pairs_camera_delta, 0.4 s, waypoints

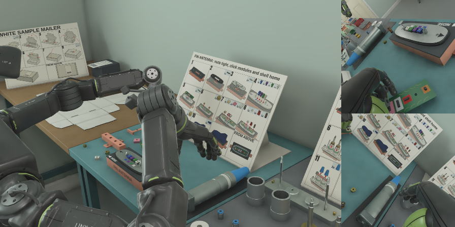R 46 119 950, 6 91 40, 68 -33 65, 96, tips 15 -12 123, 21 106 124, 4 106 125, -13 107 122, -28 104 102. L -36 93 1354, 5 92 40, -29 -37 89, 18, tips 17 -23 107, 17 -69 108, 6 -43 68, -10 -41 60, -21 -40 54. Base. Camera 641, -6 -92 -40

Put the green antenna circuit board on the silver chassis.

R: position x=+0 y=+0 z=+0 thumb thumb_x=+0 thumb_y=+0 thumb_z=+0 | L: position x=-15 y=-26 z=-39 rotation rx=-1.9 ry=-22.4 rz=-8.1 grip=-2 thumb thumb_x=+0 thumb_y=-2 thumb_z=-1 index index_x=+1 index_y=+3 index_z=-1 middle middle_x=+0 middle_y=+0 middle_z=+0 ring ring_x=+0 ring_y=+0 ring_z=+0 little little_x=+0 little_y=+0 little_z=+0 | base forward=+0 left=+0 turn_left=+0.0
